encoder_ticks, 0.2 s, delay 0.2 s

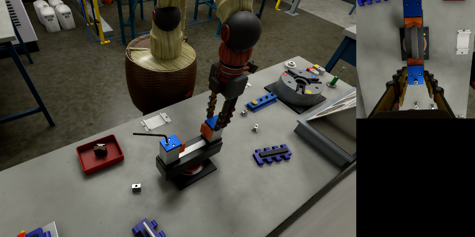R joints 34 12 20 89 0 58 75, 514 -319 208, 0 0 -100, -95 32 0, 40. Torso joints 207. Camera 684 -769 692, -39 56 -73, 78 63 7
2430,2188,2279,3066,2049,2706,2900,40,207

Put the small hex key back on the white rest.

2429,2189,2278,3065,2048,2707,2901,50,207
